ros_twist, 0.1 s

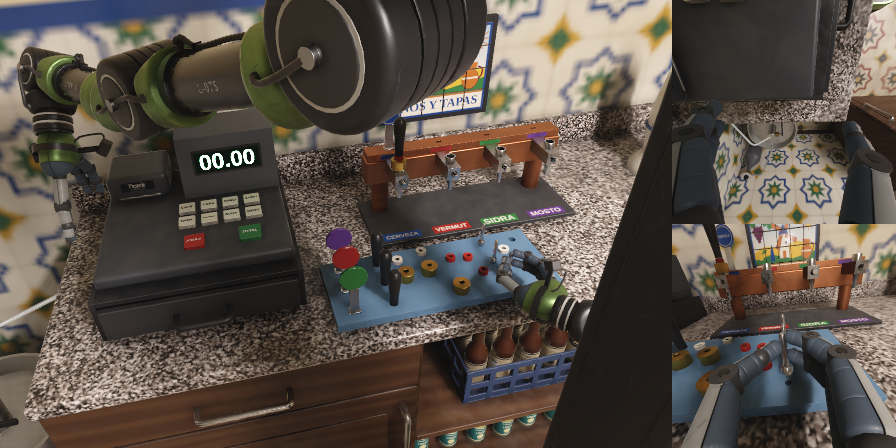R 422 -154 982, 100 -1 -7, -1 -100 0, 3, tips 0 -10 145, 12 10 147, -12 10 146. L 579 627 1150, 0 0 -100, -99 12 0, 126, tips 0 75 145, 12 -74 147, -12 -74 147. Base. Camera -289 327 1687, 79 -15 -60, -21 -98 -4

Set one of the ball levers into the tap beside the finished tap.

right_twist: {linear: {x: 0.094, y: 0.010, z: 0.148}, angular: {x: 0.00, y: 0.00, z: 0.00}}
right_gripper: {position: 0.000}
right_thumb: {thumb_x: 0.000, thumb_y: 0.000, thumb_z: 0.000}
right_index: {index_x: 0.000, index_y: 0.000, index_z: 0.000}
right_middle: {middle_x: 0.000, middle_y: 0.000, middle_z: 0.000}
left_twist: {linear: {x: 0.000, y: 0.000, z: 0.000}, angular: {x: 0.00, y: 0.00, z: 0.00}}
left_gripper: {position: 0.126}
left_thumb: {thumb_x: 0.000, thumb_y: 0.000, thumb_z: 0.000}
left_index: {index_x: 0.000, index_y: 0.000, index_z: 0.000}
left_middle: {middle_x: 0.000, middle_y: 0.000, middle_z: 0.000}
cmd_vel: {linear: {x: 0.000, y: 0.000}, angular: {z: 0.00}}
